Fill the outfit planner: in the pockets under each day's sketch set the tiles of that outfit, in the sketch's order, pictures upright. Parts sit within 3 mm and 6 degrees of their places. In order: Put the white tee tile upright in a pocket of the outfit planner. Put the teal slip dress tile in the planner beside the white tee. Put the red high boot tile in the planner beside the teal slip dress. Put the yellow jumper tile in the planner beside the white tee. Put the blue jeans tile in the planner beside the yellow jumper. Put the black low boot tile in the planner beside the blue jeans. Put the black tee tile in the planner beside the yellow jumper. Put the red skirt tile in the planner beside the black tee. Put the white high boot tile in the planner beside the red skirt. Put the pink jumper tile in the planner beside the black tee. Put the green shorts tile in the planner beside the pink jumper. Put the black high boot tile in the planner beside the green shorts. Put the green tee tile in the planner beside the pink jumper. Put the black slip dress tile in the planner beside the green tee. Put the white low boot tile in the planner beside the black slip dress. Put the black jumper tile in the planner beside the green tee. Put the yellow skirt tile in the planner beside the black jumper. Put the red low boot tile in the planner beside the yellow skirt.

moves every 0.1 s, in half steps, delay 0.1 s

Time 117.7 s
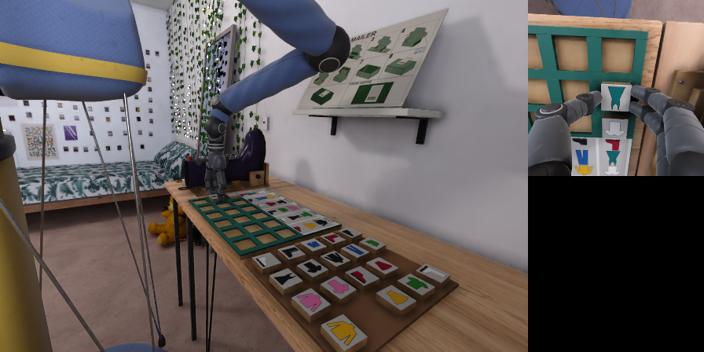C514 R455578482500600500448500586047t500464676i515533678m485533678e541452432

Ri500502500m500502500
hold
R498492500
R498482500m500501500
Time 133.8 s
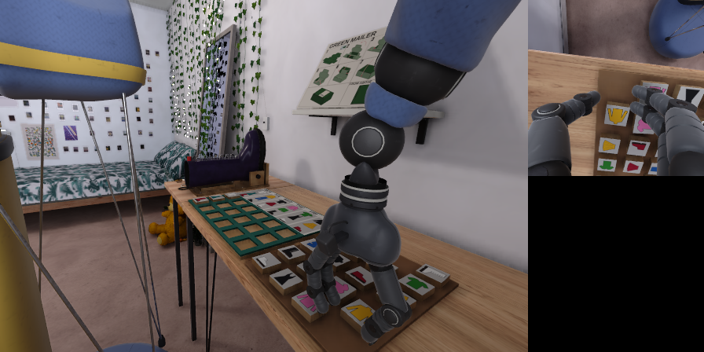C514 R533572326500600500437500578051t500462676i515536678m485536678e524412247

R508496510498462500500
R508496510498462498500
R511496512500462498500
R513496511500462500500
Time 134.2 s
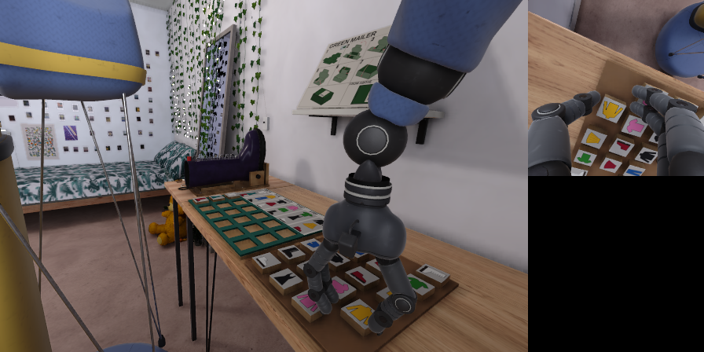C514 R535572328500600499417500556051t500462676i515536678m485536678e526412248

R513496513500460500500
R513496515500460500500
R513498513500462500500
R511498512500462500500
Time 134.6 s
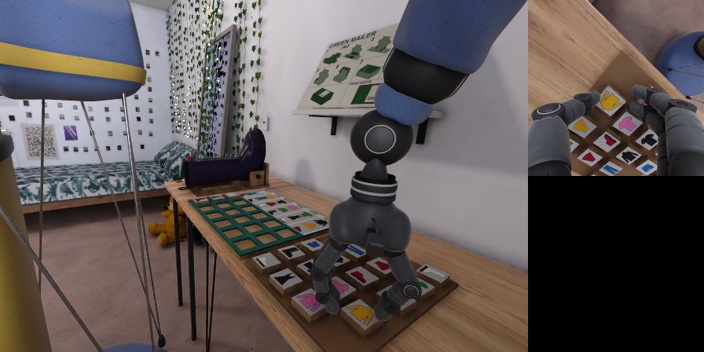C514 R539572331500600500404500529051t500462676i515536678m485536678e529413251

R509498512500462500500
R508496510500462498500
R508498508500462498500
R506498506500462500500
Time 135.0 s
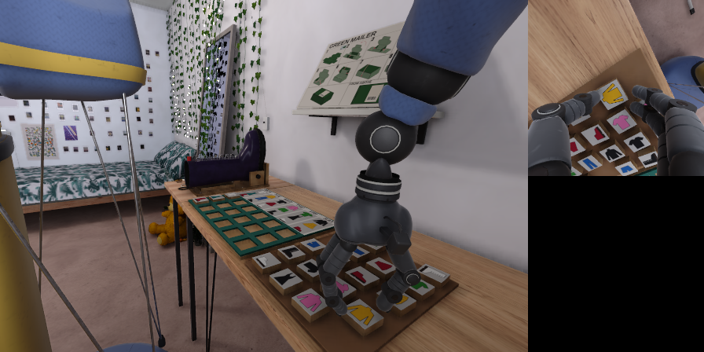C514 R541572333500600500400500500051t500462676i515536678m485536678e530414252

R504498506500462500500
R504500506500462500500
R502500506500462500500
R500498504500462500500
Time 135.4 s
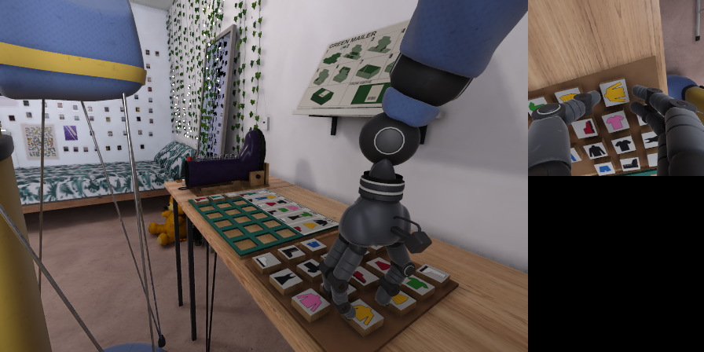C514 R543573334500600500404500471051t500462676i515536678m485536678e532414254

R498498502500464498500
R498498502500468498500
R498498502500480500500
R498498500
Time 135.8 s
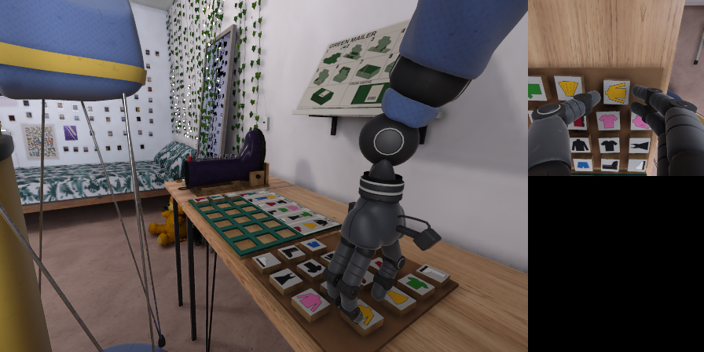C514 R543573335500600500413500450051t500462676i515536678m485536678e532415254

hold
hold
R496504498
R496512498
R498518500500498500500
